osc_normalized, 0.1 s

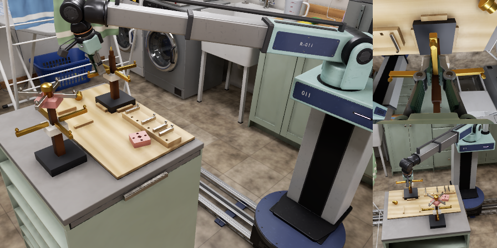R 683 -592 168, -29 0 -96, 0 -100 0, 9. Base. Camera 1222 390 635, -60 -60 -53, -72 69 4

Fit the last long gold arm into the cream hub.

[0.000, 0.000, -0.010, 0.000, 0.000, 0.000, 1.00, 0.000, 0.000, 0.000]
